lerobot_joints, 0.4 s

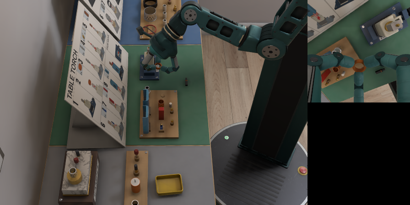R joints 78 8 101 31 -71 131, 225 -410 107, 6 -18 -98, -85 51 -14, 21, tips 0 -18 136, 17 10 135, -17 10 135. Torso joints 822. Base. Camera 1082 65 1209, -52 -30 -80, -48 88 -1
{"j1.pos": 78.1, "j2.pos": 8.1, "j3.pos": 100.6, "j4.pos": 31.0, "j5.pos": -70.6, "j6.pos": 130.5, "grip.pos": 14, "thumb_x.pos": 0.0, "thumb_y.pos": -17.9, "thumb_z.pos": 135.8, "index_x.pos": 16.6, "index_y.pos": 9.6, "index_z.pos": 135.3, "middle_x.pos": -16.7, "middle_y.pos": 9.6, "middle_z.pos": 135.4, "t1.pos": 822.1, "forward.pos": 0.0, "left.pos": 0.0, "turn_left.pos": 0.0}

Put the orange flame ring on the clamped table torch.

{"j1.pos": 86.1, "j2.pos": 23.2, "j3.pos": 85.8, "j4.pos": 33.2, "j5.pos": -82.1, "j6.pos": 128.2, "grip.pos": 4, "thumb_x.pos": 0.0, "thumb_y.pos": -16.7, "thumb_z.pos": 134.9, "index_x.pos": 13.7, "index_y.pos": 8.4, "index_z.pos": 133.9, "middle_x.pos": -13.8, "middle_y.pos": 8.5, "middle_z.pos": 133.9, "t1.pos": 822.1, "forward.pos": 0.2, "left.pos": 0.0, "turn_left.pos": 0.0}
